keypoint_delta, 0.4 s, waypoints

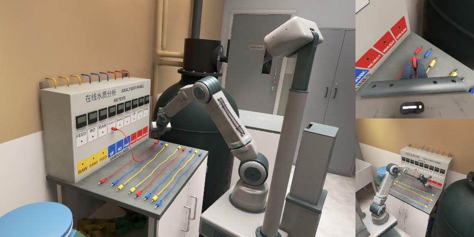R -89 519 1401, -21 77 61, 94 -1 34, 14. Base. Camera 605, 2 28 96, 100 -7 0

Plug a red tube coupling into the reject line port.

R545475472473501475441501477 B500500500
